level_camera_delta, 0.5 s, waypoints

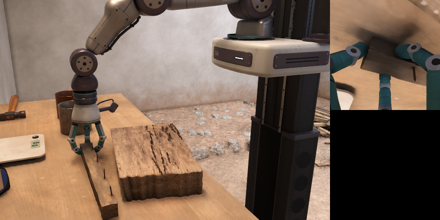R -207 340 782, -2 100 -1, 24 0 -97, 35, tips 0 -28 121, 18 11 122, -20 11 122. Camera 1246, 0 29 96, 100 0 0

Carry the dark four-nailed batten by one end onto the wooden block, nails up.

R501446500500500500484t500521491i461483466m540481465
